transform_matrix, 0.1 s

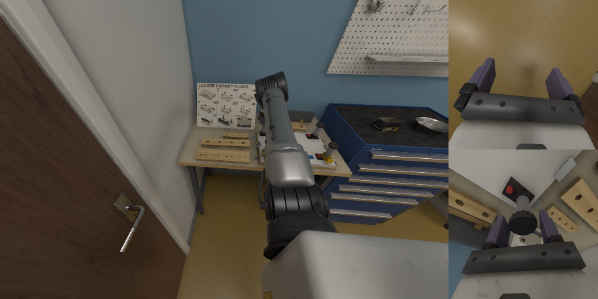R -20 -891 977, 1 0 -100, 68 74 1, 56. L 75 360 392, -31 43 -84, 93 31 -19, 94. Base. Head -85 44. Camera 167 -82 1490, 6 -72 -69, -100 -9 0
right matrix: -0.736 0.677 0.006 -0.020 0.677 0.736 0.004 -0.891 -0.001 0.007 -1.000 0.977; gripper: 0.056
left matrix: -0.181 0.932 -0.313 0.075 0.845 0.310 0.435 0.360 0.503 -0.186 -0.844 0.392; gripper: 0.094
base: 0.000 0.000 0.000
head: -1.482 0.768

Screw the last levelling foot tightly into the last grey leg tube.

right matrix: -0.976 0.219 0.003 -0.020 0.219 0.976 0.007 -0.892 -0.001 0.007 -1.000 0.977
head: -1.480 0.769
